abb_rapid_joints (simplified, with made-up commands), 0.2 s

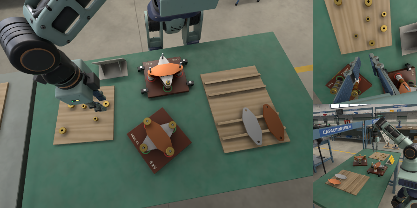R joints 16 55 -45 70 38 70 29, 495 -393 140, -1 1 -100, -100 1 1, 30. Torso joints 393. Base. Camera 696 -217 602, -33 3 -94, 17 98 -3
MoveAbsJ [16.3,54.7,-44.9,70.2,37.5,70.4,29.4], v10, fine, tool0;
g_MoveTo 29.9;
Set_torso [392.7];
Set_base [0.0,0.0,0.0];

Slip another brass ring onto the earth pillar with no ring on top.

MoveAbsJ [23.0,61.8,-43.9,58.1,39.7,73.4,29.8], v300, fine, tool0;
Set_torso [391.3];
